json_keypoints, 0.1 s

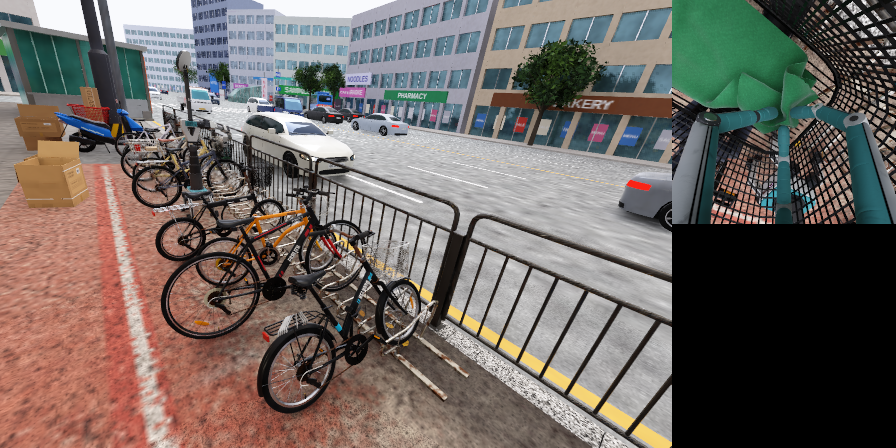R 498 -600 744, -8 5 -100, -99 -12 8, 18, tips 0 -15 200, 14 8 199, -14 8 199. Base. Camera -4277 900 1707, 70 -59 -39, -61 -79 9
{"arm": {"points": [507.4, -605.3, 863.0, 516.6, -597.5, 742.0, 478.6, -602.1, 745.0], "thumb": [0.0, -15.5, 199.6], "index": [13.6, 7.9, 199.3], "middle": [-13.6, 7.6, 199.5]}, "base": [0.0, 0.0, 0.000]}

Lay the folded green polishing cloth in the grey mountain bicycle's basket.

{"arm": {"points": [510.5, -614.2, 907.1, 520.5, -608.8, 786.2, 482.8, -614.2, 788.8], "index": [14.0, 7.8, 199.2], "middle": [-14.0, 7.6, 199.4]}, "base": [0.2, 0.1, 0.000]}
